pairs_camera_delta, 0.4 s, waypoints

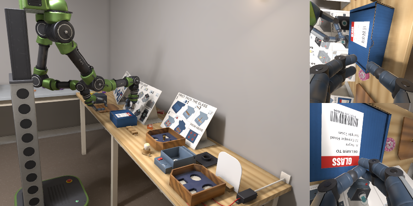R -208 39 1883, -38 70 61, -53 -70 47, 0, tips 0 -1 143, 12 3 147, -12 6 146. L -388 29 1814, 74 42 53, -51 86 2, 16, tips 0 17 145, 12 -16 146, -12 -16 147. Base. Camera 714, 6 -95 -29

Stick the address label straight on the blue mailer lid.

R: position x=+0 y=+0 z=+0 grip=+1 thumb thumb_x=+0 thumb_y=-2 thumb_z=+1 index index_x=+0 index_y=-1 index_z=-1 middle middle_x=+0 middle_y=+0 middle_z=+0 | L: position x=-1 y=+0 z=-2 thumb thumb_x=+0 thumb_y=+0 thumb_z=+0 index index_x=+0 index_y=+0 index_z=+0 middle middle_x=+0 middle_y=+0 middle_z=+0 | base forward=+0 left=+0 turn_left=+0.0
